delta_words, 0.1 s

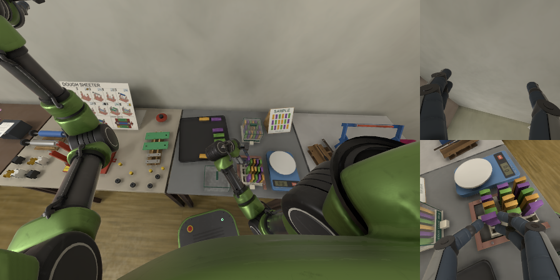R 195 686 329, 67 74 -11, -26 10 -96, 20, tips 0 -20 145, 12 20 147, -12 15 146. L -499 54 507, -39 -28 88, -22 95 21, 126, tips 0 75 145, 12 -74 147, -12 -74 147. Base. Head -14 57. Camera 781, 0 84 54, 100 0 0

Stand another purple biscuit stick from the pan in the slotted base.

R down 6 near 2 tipaway 1 close 15t500502499i500494498m500499500 L right 0 B500500500 E501500
